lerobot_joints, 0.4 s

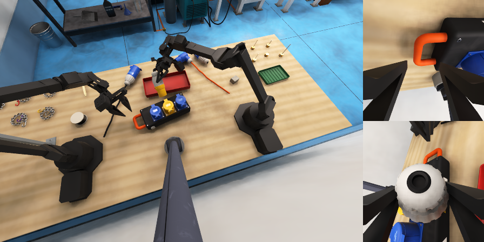R joints 43 51 48 64 97 129, 324 20 142, -75 52 -41, 61 31 -72, 49. L joints 39 1 124 39 69 -146, 206 198 92, -46 -38 -80, 31 -92 26, 39. Camera -105 -12 642, 35 -8 -93, -22 -98 0
{"right_j1.pos": 42.6, "right_j2.pos": 50.7, "right_j3.pos": 48.3, "right_j4.pos": 64.1, "right_j5.pos": 97.5, "right_j6.pos": 129.0, "right_grip.pos": 74, "left_j1.pos": 39.0, "left_j2.pos": 0.7, "left_j3.pos": 124.2, "left_j4.pos": 38.9, "left_j5.pos": 68.9, "left_j6.pos": -146.1, "left_grip.pos": 60}

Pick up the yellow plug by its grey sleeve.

{"right_j1.pos": 43.6, "right_j2.pos": 47.1, "right_j3.pos": 56.0, "right_j4.pos": 63.3, "right_j5.pos": 94.8, "right_j6.pos": 125.6, "right_grip.pos": 59, "left_j1.pos": 39.0, "left_j2.pos": 0.7, "left_j3.pos": 124.2, "left_j4.pos": 38.9, "left_j5.pos": 68.9, "left_j6.pos": -146.1, "left_grip.pos": 60}
